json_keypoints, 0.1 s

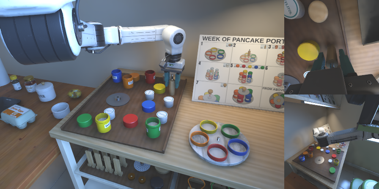R 856 -128 66, 0 0 -100, -9 -100 0, 38. Base. Camera 51 -287 531, 79 31 -54, 33 -94 -5
{"arm": {"points": [855.9, -128.1, 186.2, 858.2, -99.2, 66.2, 853.2, -156.7, 66.1]}, "base": [0.0, 0.0, 0.000]}

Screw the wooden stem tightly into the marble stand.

{"arm": {"points": [856.0, -128.0, 187.1, 856.7, -117.0, 67.1, 854.8, -138.9, 67.1]}, "base": [0.2, 0.0, 0.000]}
